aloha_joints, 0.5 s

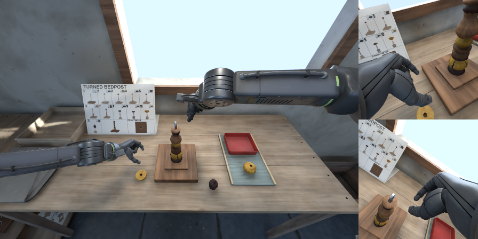R joints 110 36 -102 116 67 -66 90, 513 -36 1108, 2 21 -98, 100 3 3, 6, tips 13 25 105, 13 51 105, 6 36 62, -8 33 55, -18 33 50. L joints 90 66 -119 121 36 -26 94, 473 163 927, -3 -50 -86, -100 7 -1, 33, tips 13 -8 105, 13 -71 105, 5 -36 62, -9 -34 56, -18 -33 51. Torso joints 756. Base. Head 0 42. Camera 137 -1 1433, 74 0 -67, 0 -100 0
[1.564, 1.145, -2.070, 2.110, 0.626, -0.449, 1.643, 0.41, 0.013, -0.008, 0.105, 0.013, -0.071, 0.105, 0.005, -0.036, 0.062, -0.009, -0.034, 0.056, -0.018, -0.033, 0.051, 1.925, 0.620, -1.774, 2.025, 1.169, -1.159, 1.578, 0.08, 0.013, 0.025, 0.105, 0.013, 0.051, 0.105, 0.006, 0.036, 0.062, -0.008, 0.033, 0.055, -0.018, 0.033, 0.050, 0.756, 0.000, 0.000, 0.000, 0.001, 0.735]

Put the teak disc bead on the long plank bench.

[1.568, 1.143, -2.073, 2.108, 0.631, -0.449, 1.639, 0.41, 0.013, -0.008, 0.105, 0.013, -0.071, 0.105, 0.005, -0.036, 0.062, -0.009, -0.033, 0.055, -0.018, -0.033, 0.051, 1.922, 0.624, -1.777, 2.026, 1.167, -1.158, 1.575, 0.00, 0.013, 0.027, 0.105, 0.013, 0.051, 0.106, 0.006, 0.036, 0.063, -0.008, 0.033, 0.055, -0.018, 0.033, 0.050, 0.756, 0.000, 0.000, 0.000, -0.002, 0.735]
